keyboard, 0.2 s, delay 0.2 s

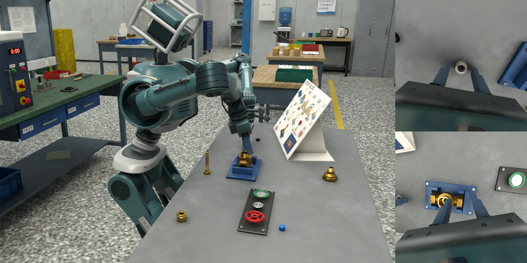R 184 502 1269, 30 95 2, 5 0 -100, 46. L 210 594 1521, 0 100 1, -28 1 -96, 49. Base. Camera 1434, 0 32 95, 100 1 0

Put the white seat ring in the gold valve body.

R> d6 f12 s44 e5 j4 z24 L> x27
